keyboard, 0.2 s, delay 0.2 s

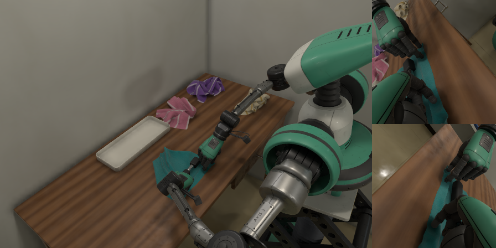R 63 913 863, -17 98 13, -63 0 -77, 22, tips 15 21 125, 15 72 125, 6 43 74, -10 40 66, -22 39 59. L -47 912 711, -18 98 12, -53 1 -85, 21, tips 15 -22 125, 16 -72 125, 6 -43 75, -10 -40 67, -21 -39 60. Base. Camera 1708, -2 62 78, 100 4 0

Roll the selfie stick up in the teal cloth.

L> f1
